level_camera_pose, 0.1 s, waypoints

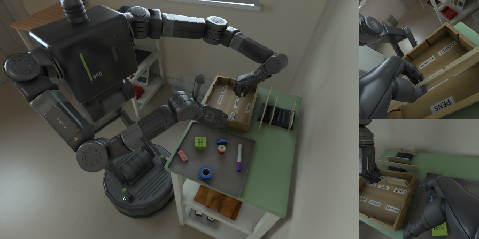R 96 599 569, 6 70 71, 91 26 -33, 96, tips 15 -12 123, 21 106 124, 4 106 125, -13 107 122, -28 104 102. L 267 673 758, 2 100 -1, 93 -2 -38, 4, tips 16 -38 125, 23 -57 126, 5 -57 125, -9 -41 58, -20 -38 57. Base. Camera 1565, -4 74 67, 100 5 0
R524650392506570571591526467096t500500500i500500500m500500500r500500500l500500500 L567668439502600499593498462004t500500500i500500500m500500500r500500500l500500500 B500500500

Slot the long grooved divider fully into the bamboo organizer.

L566670439503600500592497462000t502477490i498511496m500511494
